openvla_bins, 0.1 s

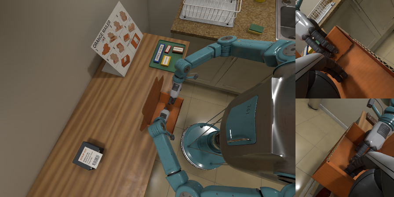R 171 -9 878, 10 33 94, -45 85 -25, 68, tips 15 8 125, 22 89 126, 4 92 125. L 97 128 856, 0 35 94, -37 87 -32, 64, tips 15 -8 124, 21 -86 125, 4 -89 125. Base. Camera 1762, -7 -38 -92

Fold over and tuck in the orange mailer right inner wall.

127 128 128 128 128 128 169 128 128 128 128 127 128 128 127 128 128 128 128 128 128 128 180 128 128 128 128 128 128 128 128 128 128 128 128
